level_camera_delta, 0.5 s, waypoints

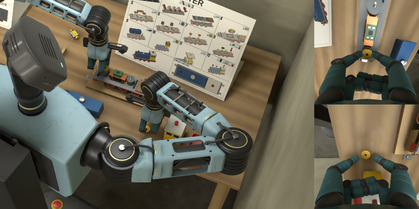R 66 1417 824, 0 100 0, 36 0 93, 32, tips 19 -24 131, 19 24 131, -19 -19 81, -19 12 105. L -109 1368 1016, 0 100 1, -23 1 -97, 18, tips 18 18 132, 19 -16 132, -19 19 81, -19 -12 105. Base. Camera 1459, 5 84 54, 100 -6 0

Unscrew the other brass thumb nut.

R500500500500500500501i500501500m500498504r500509487 L509500479500348499485t500491497i500516493m500501504r500491487 B500500500
